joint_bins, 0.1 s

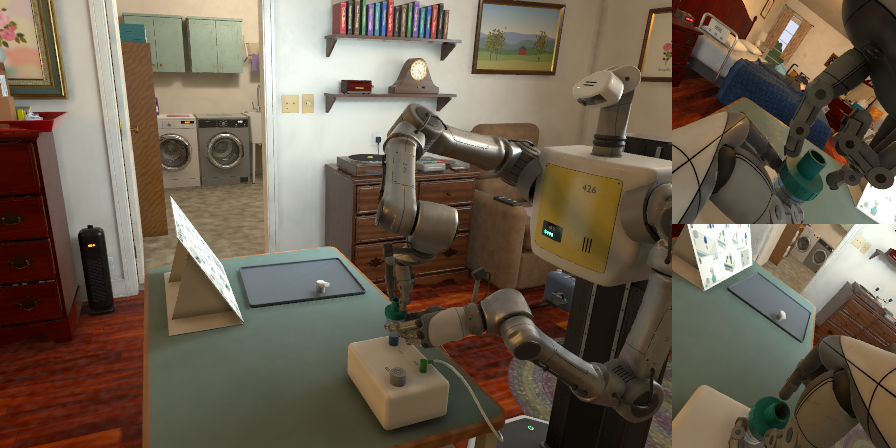R joints 109 20 -107 70 -72 101 -21, 579 -8 192, 0 0 -100, -11 -99 0, 21, tips 14 25 134, 16 77 136, 7 47 79, -11 43 70. L joints 4 -2 -8 122 -162 54 -118, 580 -3 143, 43 -84 -34, -89 -46 1, 20, tips 14 -25 134, 16 -74 135, 7 -48 67, -11 -47 60. Torso joints 656. Base. Camera 1042 799 658, -35 -89 -31, -93 36 2

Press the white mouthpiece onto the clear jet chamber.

131 131 129 130 129 130 127 51 128 128 128 128 128 128 128 128 128 128 128 128 128 128 128 128 128 128 128 14 128 128 128 128 128 128 128 128 128 128 128 128 128 128 128 128
